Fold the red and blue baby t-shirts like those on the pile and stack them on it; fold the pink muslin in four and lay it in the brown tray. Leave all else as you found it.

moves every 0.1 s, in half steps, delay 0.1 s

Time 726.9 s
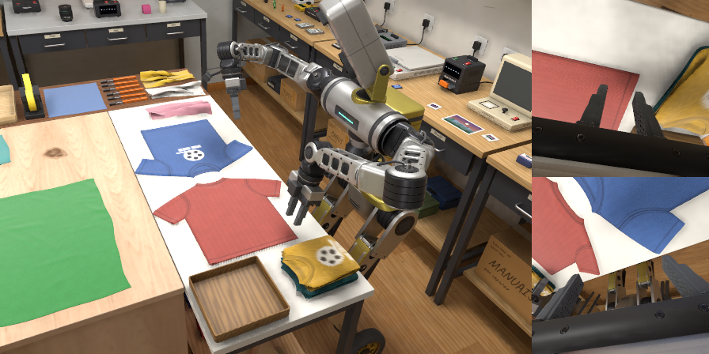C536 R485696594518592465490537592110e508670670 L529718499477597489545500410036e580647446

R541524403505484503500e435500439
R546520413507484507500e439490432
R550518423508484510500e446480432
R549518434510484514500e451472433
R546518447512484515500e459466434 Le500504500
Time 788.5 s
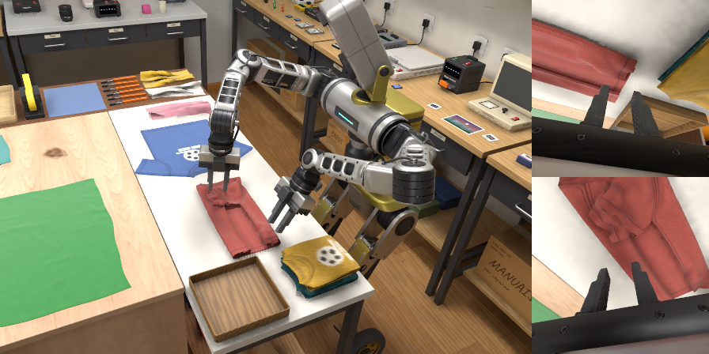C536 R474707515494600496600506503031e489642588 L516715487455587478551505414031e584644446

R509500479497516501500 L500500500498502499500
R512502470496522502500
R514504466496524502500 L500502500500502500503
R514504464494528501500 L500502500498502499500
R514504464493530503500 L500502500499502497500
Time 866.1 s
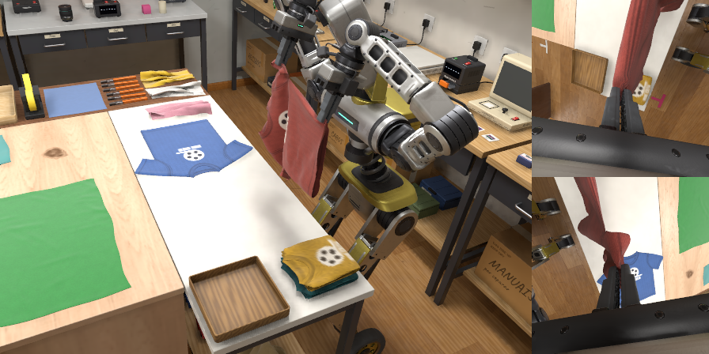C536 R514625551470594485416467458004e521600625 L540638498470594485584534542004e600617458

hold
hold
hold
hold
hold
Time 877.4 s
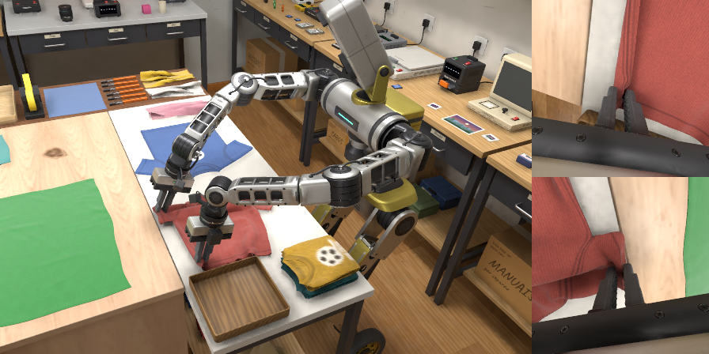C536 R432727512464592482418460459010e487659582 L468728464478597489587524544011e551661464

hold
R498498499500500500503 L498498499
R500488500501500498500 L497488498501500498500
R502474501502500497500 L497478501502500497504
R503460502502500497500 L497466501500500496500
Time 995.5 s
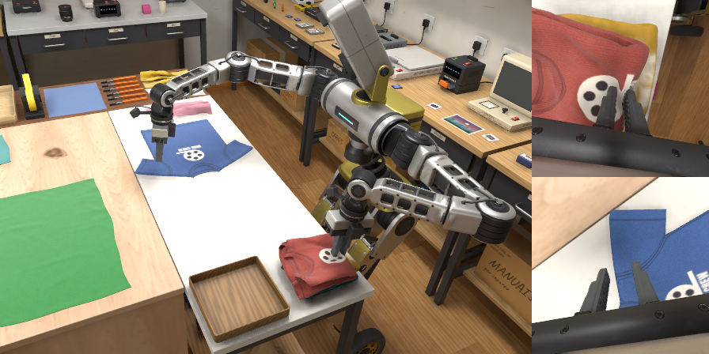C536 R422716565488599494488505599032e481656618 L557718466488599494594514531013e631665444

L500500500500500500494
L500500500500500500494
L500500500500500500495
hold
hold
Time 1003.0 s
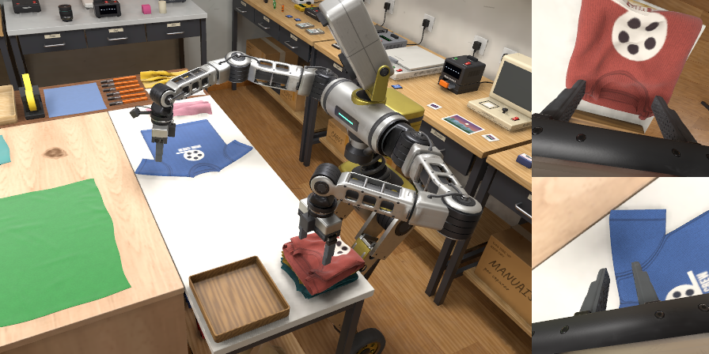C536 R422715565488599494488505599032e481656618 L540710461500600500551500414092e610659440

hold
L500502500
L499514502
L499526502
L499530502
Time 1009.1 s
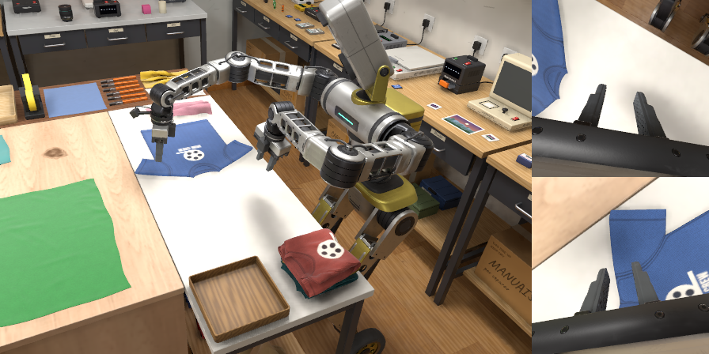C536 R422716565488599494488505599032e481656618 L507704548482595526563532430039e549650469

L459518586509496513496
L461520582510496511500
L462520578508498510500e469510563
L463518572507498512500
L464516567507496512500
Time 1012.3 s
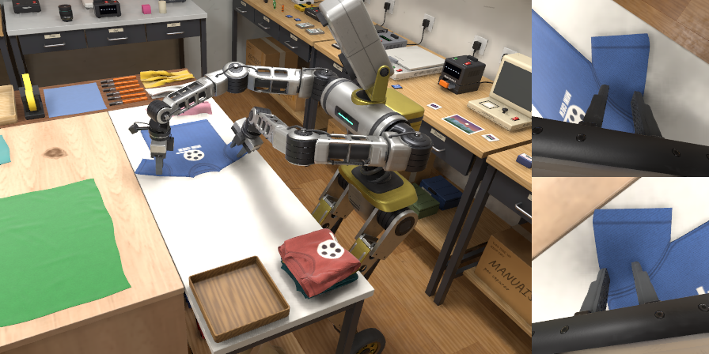C536 R421730567492600499489500599032e481663613 L483727598463585538560553440032e531666512

R500502500 L499504502
R500502500 L499504502
R500504500 L499504502
hold
R500504500 L499504502
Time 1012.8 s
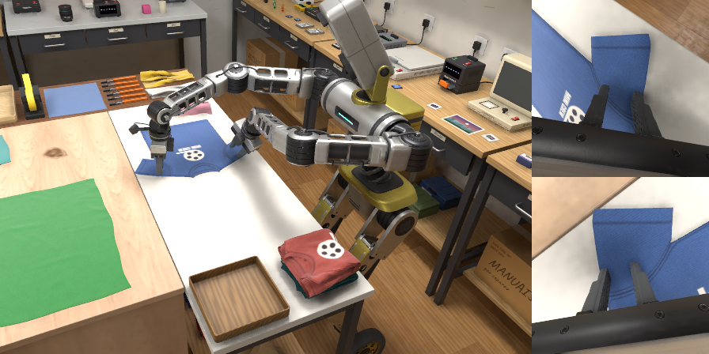C536 R421730567492600499489500599029e481663612 L482727598463585538560553440032e531667513

R500504500500500500503
hold
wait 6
R498504499 L500506500
R503504492 L503506492497500498500
R508506484 L507508485493500493500
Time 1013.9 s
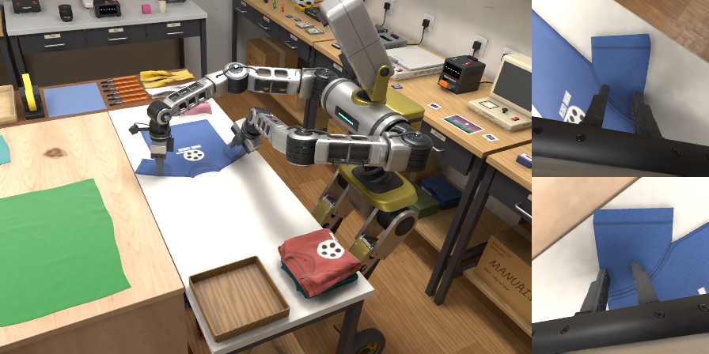C536 R421730567491600499489500599032e481663612 L482727598463585538560553439032e531667513

R511506476 L509510479490500489500
R513506473 L510512473489500488500
R515506469 L512516470487500487500
R517508466 L513518468485500486500
R518508464 L514518464485500486500
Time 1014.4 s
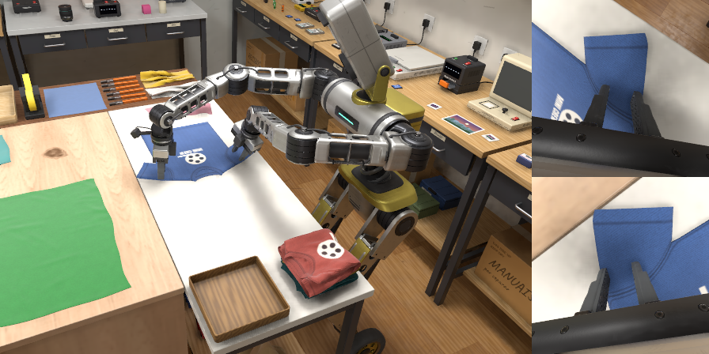C536 R424730561491600500489499599032e481663610 L485728593471591530564541435031e531665512

R518508464 L516518460484500485500
R519508463 L517520459484500485500
R519508463499500497500 L518518461484500485500
R518508464 L519518460484500485500
R517508463499500497497 L519516460485500486500
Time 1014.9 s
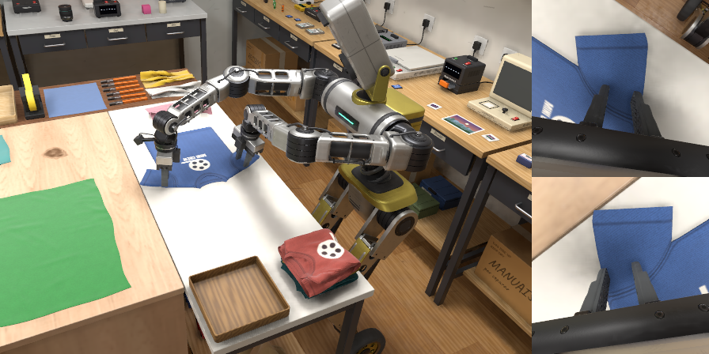C536 R429730551492600500489500599032e481663604 L489729584483597518568524431031e531664511

R517508463499500497500 L516516460485500486500
R517508466499500497500 L517514463487500487500
R517508470499500497500 L514512466486500489500
R516508472499500497500 L513510468488500490500
R512508474499500497500 L512508474491500492500
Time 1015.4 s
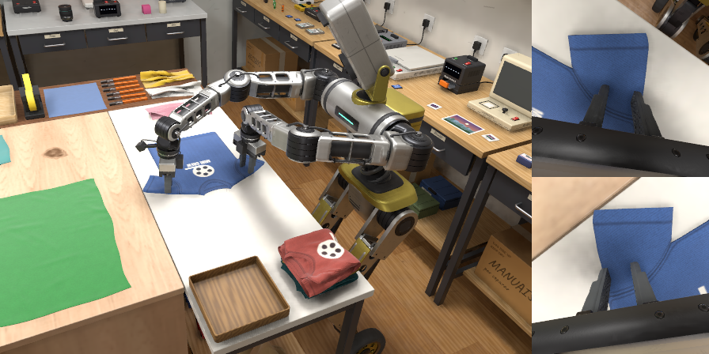C536 R433730542494600499489500599029e482664597 L494730574495600505570507429032e532662510

R511508479499500497503 L510508478493500493500
hold
L502506494
R501508498500500500497
hold
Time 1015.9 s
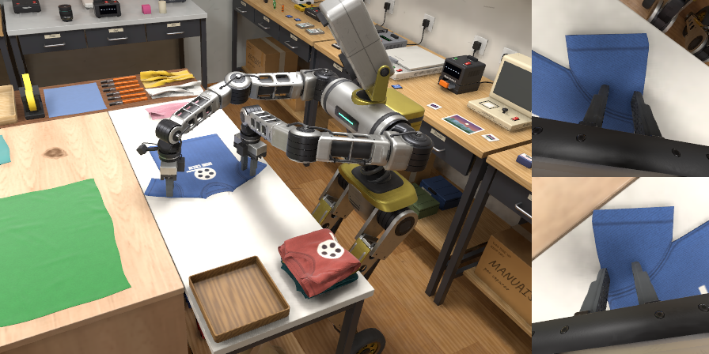C536 R434730540494600499489500599032e483664595 L495730572498600502570502429032e532662509

hold
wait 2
R500508500499498497497 L501506498498500499496
R499508502499500497496 L498506499
R499508502500500500497 L496506502500500500496
R500508504
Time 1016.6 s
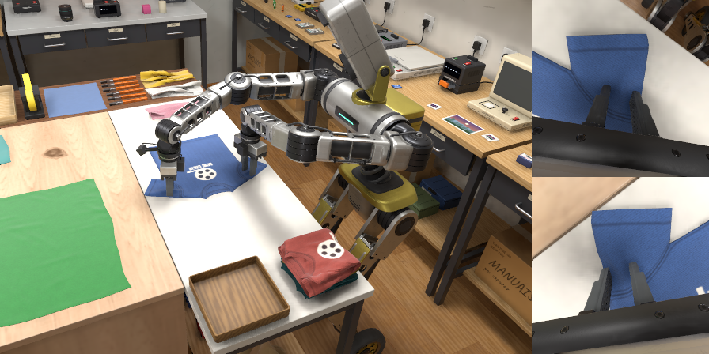C536 R434730540495600500489500599025e483664594 L495731571498600501570502429028e532662510

R498510506500500500496 L496506502501500498496
L495506504
R498508506500500500497 L495506504500500500496
R497508508 L497506505
R497508508500500500496 L497506505500500500496
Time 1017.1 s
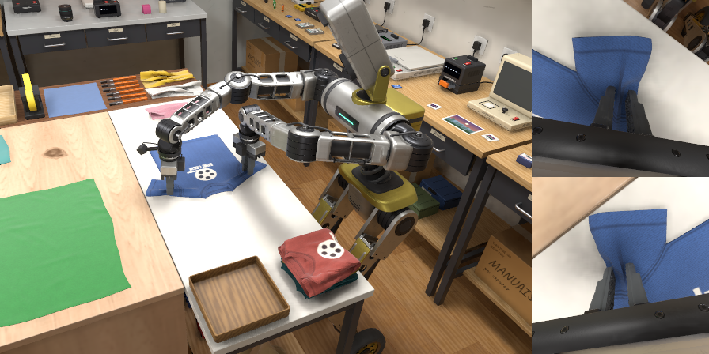C536 R434730540495600499489500599016e482664596 L494731572499600501570501429016e532663511

R497508508 L495508504
R498508506501500498494 L495506504502502501494
R497508508501500498494 L495506504502502501494
L497508505500500500500
R498510506
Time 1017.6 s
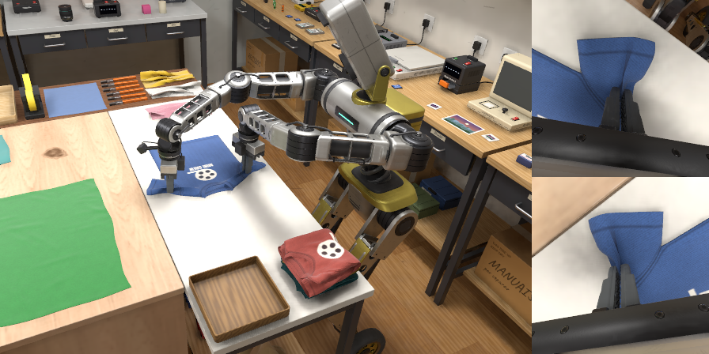C536 R434730541495600499489500599004e482664597 L494731573498600501570502428005e531663512

L499506502
hold
hold
hold
R498498503499500502500 L500496500503500499500
R501486503498500503500 L500484500504500500500
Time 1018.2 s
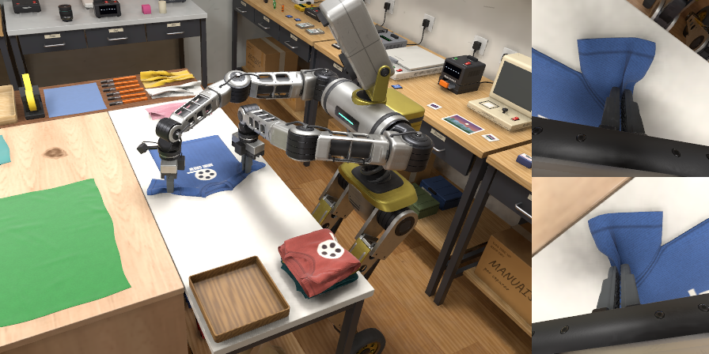C536 R434730542495600499489501599004e482664598 L494730573499600502570502429005e531663512

R500472500496500507500 L501472498503500502500
R502462497497500508500 L503462495503500502500
R503456495496500509500 L503456492506500502500
R504452493495500508500 L504454491506500502500
R504448491494500510500 L506448490508500503500
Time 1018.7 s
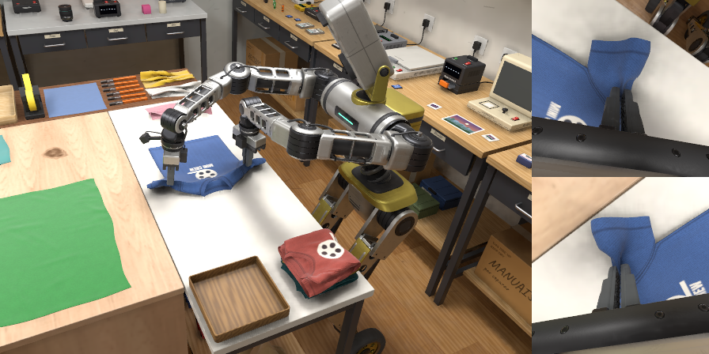C536 R435720541487599495489503599004e482657603 L494720572497600506570507429005e532657506

R506446487494500510500 L508446488508500503500
R509444487494500510500 L507444485508500503500
R509440487492500512500 L508442484508502503500
R509438482490500508500 L510438480502500501500
R512436477488500504500 L512434474497500498500
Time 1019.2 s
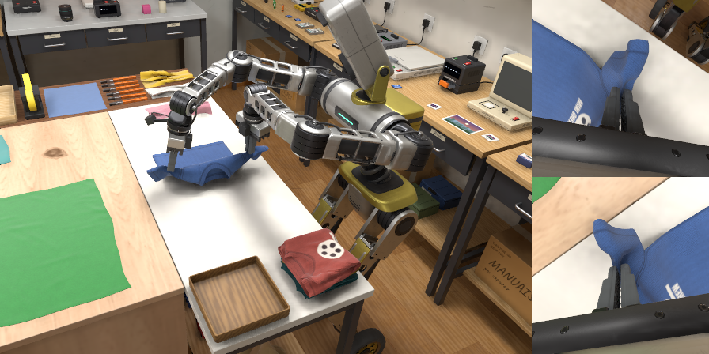C536 R437704537478597488488509599004e483649607 L496704567494599512570513429005e535650498

R516432472488502504500 L514432471495500497500
R519428467487502506500 L517430466495500497500
R523426460487500506500 L523428460493500496500
R523428457485500505500e512466489 L525426454493500496500
R526430452485502505500 L524430451493500496500
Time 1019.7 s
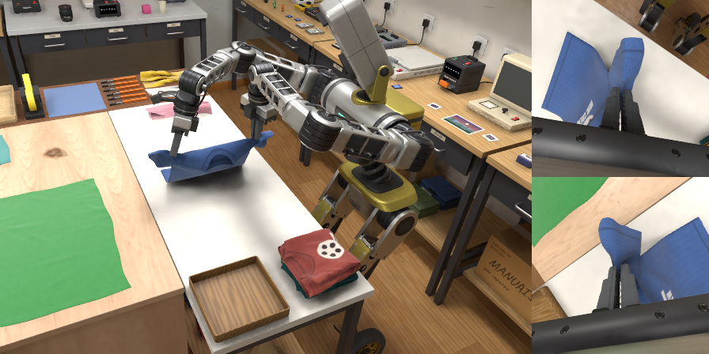C536 R442687529474594478488520597004e484643607 L501687559497600508570508429005e538642493

R528436449487502506500 L526436448493500496500
R527442446487500506500 L527442446492500497500
R528450445485500505500 L528450445492500497500
R530460443483502504500 L530460443493500496500e532470466
R528470445486502503500 L531470441493500496500e540462467
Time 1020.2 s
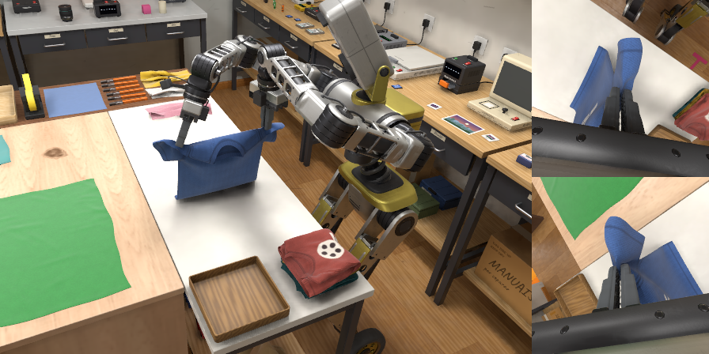C536 R449671515469589466488532594004e488636601 L508671544499600501570501429005e545634485

R530474443488500500500 L531476441492500497500e545462467
R532478442488500497500 L531478441491500496500e546464470
R532480440488500497500 L530478438491500496500e547466471
R533482438488500497500 L531480437492500497500e551468469
R533484438489502498500 L534484436492500497500e549480468
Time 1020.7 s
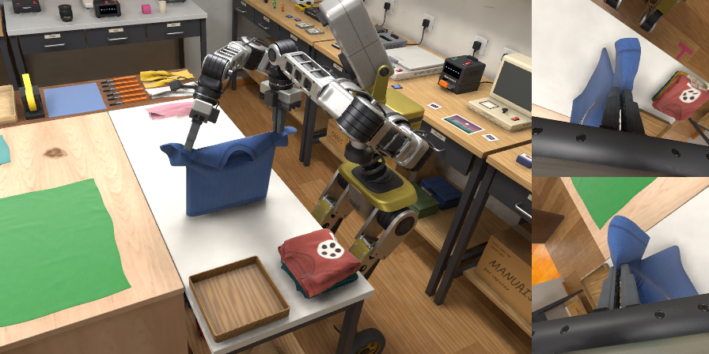C536 R458664497470584455489544589004e492634590 L517664526502600493570494429005e560622474

R533484438489502498500 L533486438492500497500e549482472
R530486438489500498500 L530488438492500497500e550480475
R531488441491500496500 L531488441492500497500e553478477
R531492441491500496500 L531490441492500497500e551482480
R530494443489500498500 L530492443492500497500e545492479
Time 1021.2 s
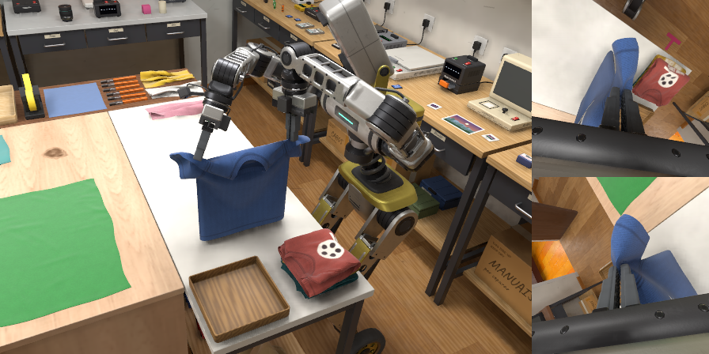C536 R467660480472581448492552585004e498634577 L526660509504599486570487429005e574617467

R526494448491500499500 L526494448494500498500e543494480
R524496451494500498500 L524496451495500497500e543492485
R524498456494500498500 L522496455495500497500e536496488
R520498461494502498500 L519498460496500500500e535496489
R516498468494502498500 L516500468496500500500e534492496
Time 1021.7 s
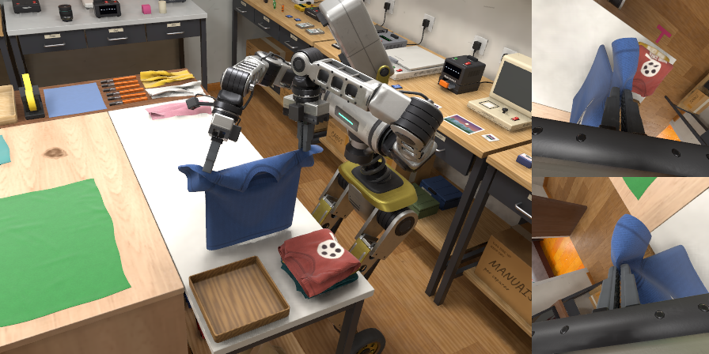C536 R473660468473578443492557582004e503635568 L532659497506598482569483430005e583616463

R515498474496500500500 L513498475e524494496
R507500485 L507498485498500499500
hold
hold
hold
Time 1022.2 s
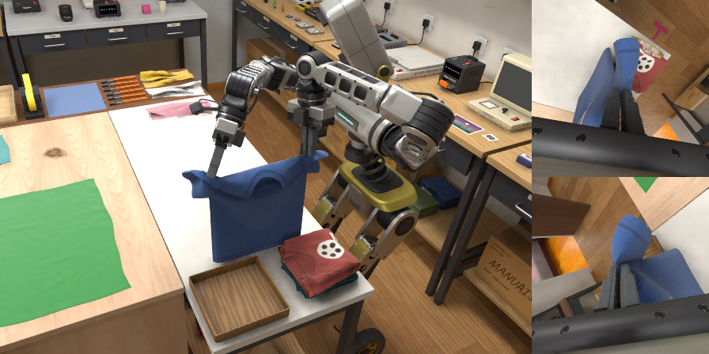C536 R475659464473577442493559581004e507637563 L534659493506598480569482430005e588616462

hold
hold
hold
hold
hold
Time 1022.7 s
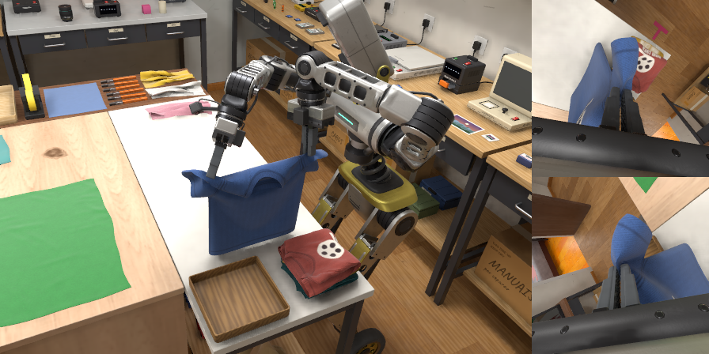C536 R475659464473577442493559580004e507637563 L534659493506598480569482430005e588616462

hold
hold
hold
hold
hold
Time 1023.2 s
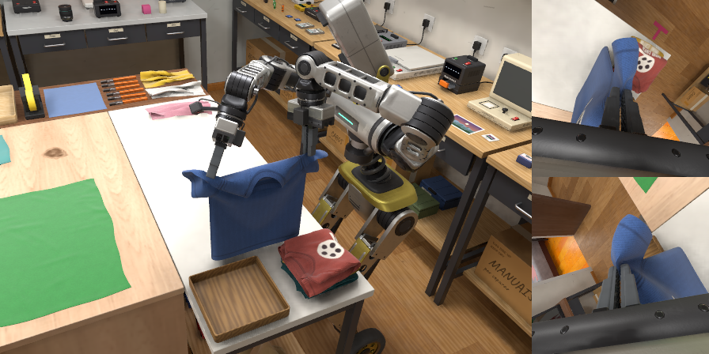C536 R475659464473577442493559580004e507637563 L534659493506598480569482430005e588616462

hold
hold
hold
hold
hold
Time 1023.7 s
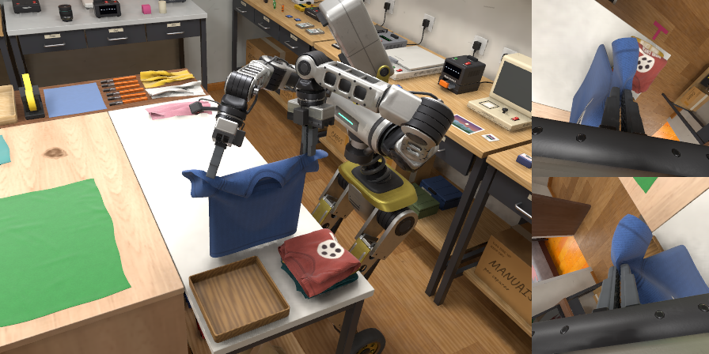C536 R475659464473577442493559580004e507637563 L534659493506598480569482430005e588616462

hold
hold
hold
hold
hold
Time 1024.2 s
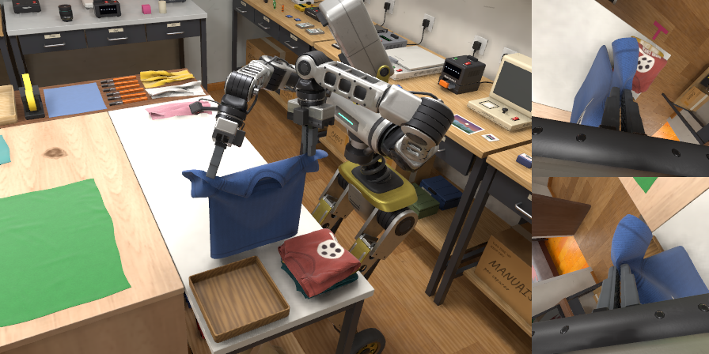C536 R475659464473577442493559580004e507637563 L534659493506598480569482430005e588616462

R495506511501500498500 L496508514499500497500
R488514523500498496500 L490516527498500496500
R481518533500498496500 L486520534496500495500
R481520533500498496500 L485520535497500493500
R483522534502498497500 L483522537497498493500
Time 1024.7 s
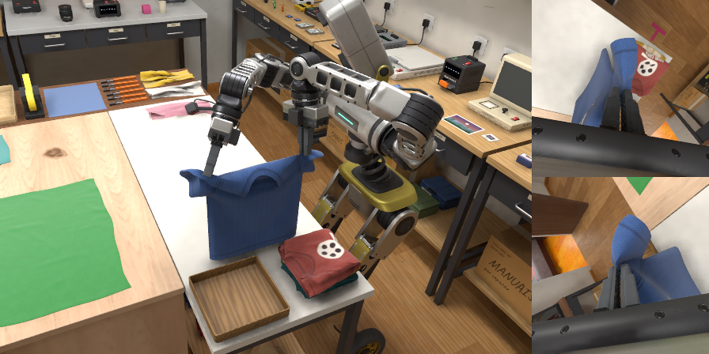C536 R472663470476578442494559581004e501637570 L531663499510597478568477431005e582614466

R481526537 L482526539499498494500e462492530
R479528541501498498500 L481528540498498496500
R479528541502498497500 L480530542496500495500
R477530543502498497500 L477532543497500493500
R477534543502498497500 L477532543499498494500
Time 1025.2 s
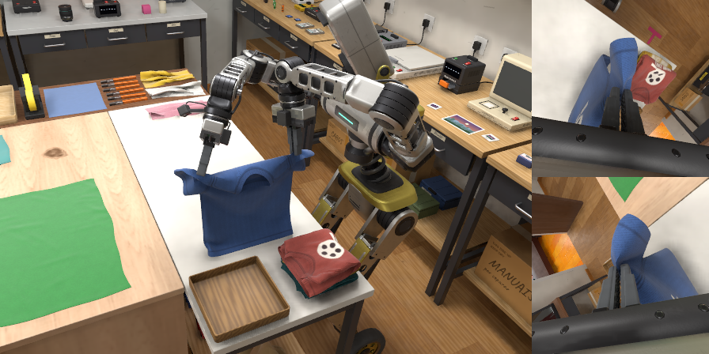C536 R466670481479579443494558582004e492640582 L526671510516596476568472432005e570614474

R476534544502498497500 L476534544498498496500
R477536547502498497500 L477534547498500496500e456506543
R476536549502498497500 L477536547499500494500e456510546
R474536548502498497500 L476536549500498493500e456516543
R474538548500498496500 L476538549502498494500e454522542
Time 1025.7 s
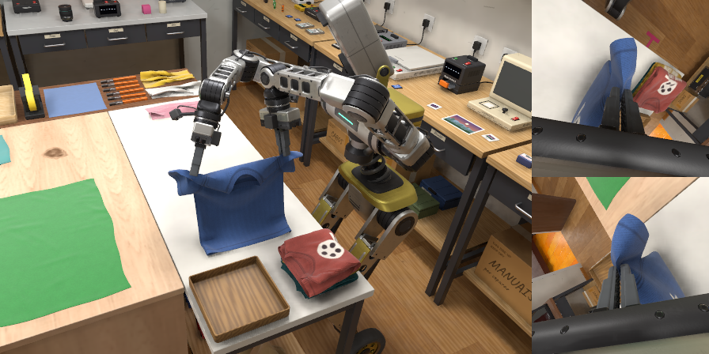C536 R460680493482581444494556582004e486645594 L520680523521594474567467434005e557617486

R474538548500498496500 L476538549502498494500e456524543
R476540549502498497500 L477540547500498493500e457526544
R477540547 L477540547502498494500e460530543
R476542544502498497500 L478542545503498495500e464532541
R477542543500498496500 L479544544505498496500
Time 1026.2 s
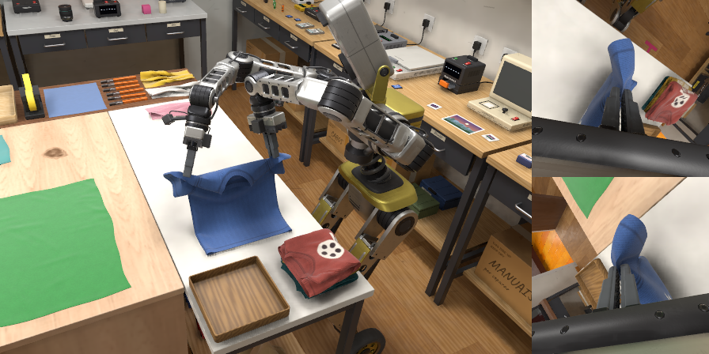C536 R453691506486582444494556583004e482651606 L513691536528593476566463435004e546624498

R477544543 L480546542505498496500
R480546542499500497500 L480546542505498496500
R480548539499498497500 L480548539507498497500
R481548537499498497500 L481548537507498497500
R483548534499500497500 L483548534507498497500
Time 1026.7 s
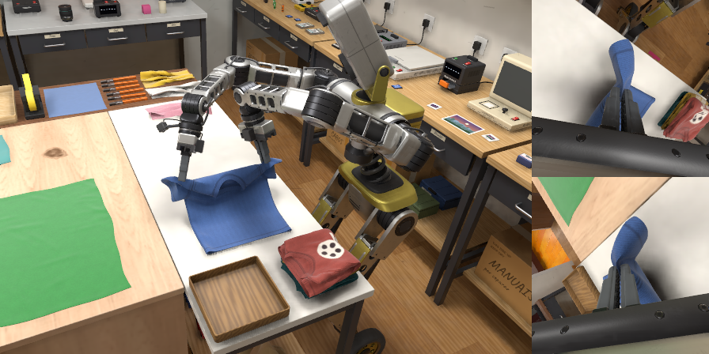C536 R448702516489582443495556582004e481657614 L508703546531593481566464434004e540633505

R484546532498500496500 L485546535506498499500
R484544532498498496500e502520527 L484544532507498500500
R484542532 L485544531507500500500
R484542528499498497500 L487544527509500501500
R485542526 L488542526508500503500e488542507
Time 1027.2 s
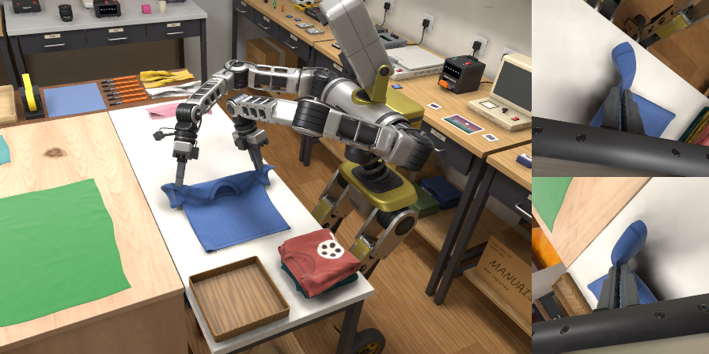C536 R444716526492581442495558582004e481665622 L504716556533594488566468433005e534645513

R488538523499500497500 L488538523508498503500
R490536522499500497500 L489536521509498501500
R490534520499498497500 L490534520506500502500e493538507
R491530518499498497500 L491532518506500502500e492548502
R495518511498500499500 L495520511e497530498
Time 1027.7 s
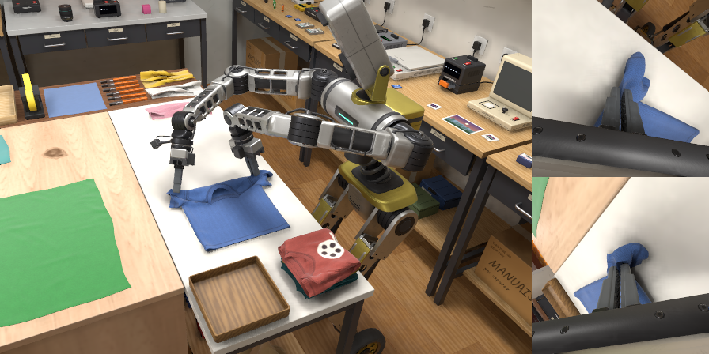C536 R441726532495581442496558581004e482671624 L501726562532595494567473431005e532657514

R498506503 Le498510499
hold
hold
hold
hold
R501488498501500510500
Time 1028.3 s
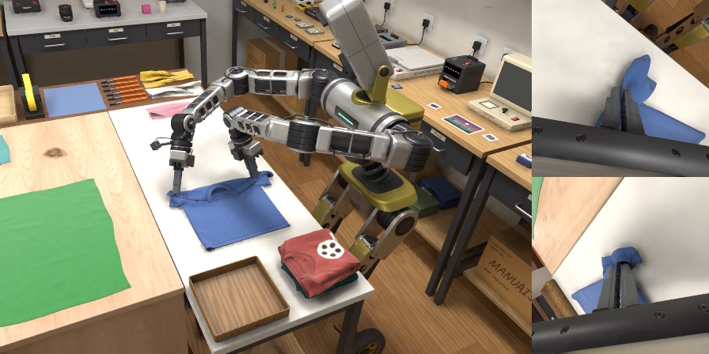C536 R441726532495581441496559581004e482672625 L501727562532595495568474431005e532658514

R505478496502500523500
R508468495501502532500
R508464495502502534500
R508462495502500537500
R509464494502500537500
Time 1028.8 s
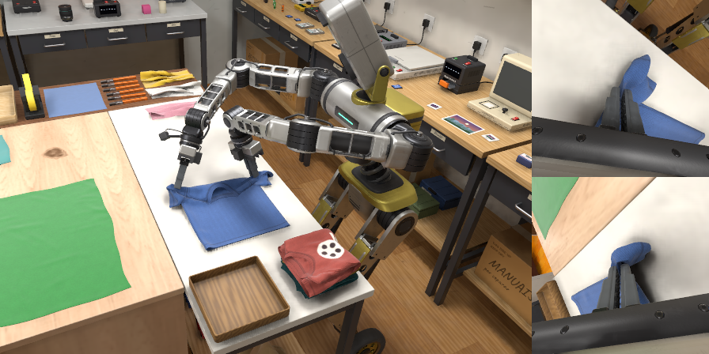C536 R442719531474578442483555582004e482666629 L501727562532595495568474431005e532658514

R508470495502502530500
R504484498501502517500
R500496500
hold
hold
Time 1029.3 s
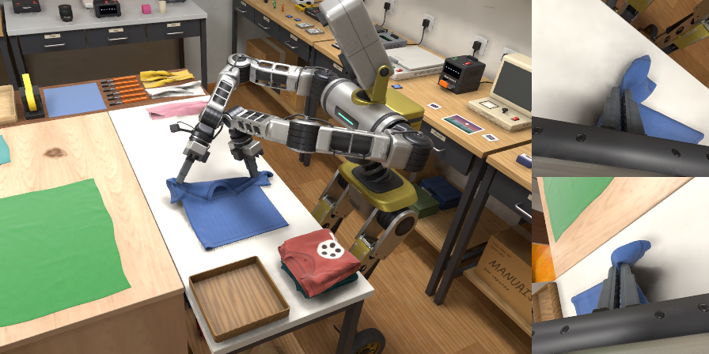C536 R443714530460572443474550582004e483662630 L501727562532595495568474431005e532658514

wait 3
L500500500501500503503
L500500500498502506507
L500500500500502507500
L502500501500502507514
L500500500500500507500
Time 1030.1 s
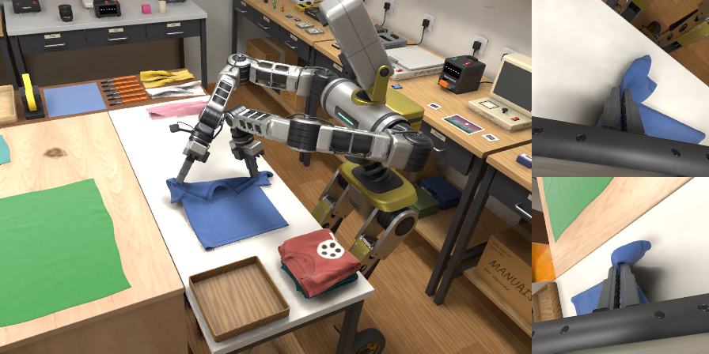C536 R443714530460572443474550582004e483662630 L501727562528596494568476430007e532656512

L502498501499500509500
L503494499500502512503
L503488499500502514504
L506474499500502514500
L506460499499502516500
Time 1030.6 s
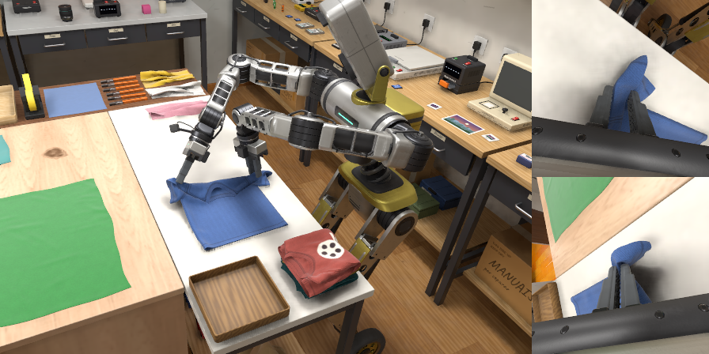C536 R443714530460572443474550582004e483662630 L502725562517598494569484430023e533650508

L507454497500502519500
L508454495501500517500
L508462488500490512500
L506472483503478507503
L510476473502472504500
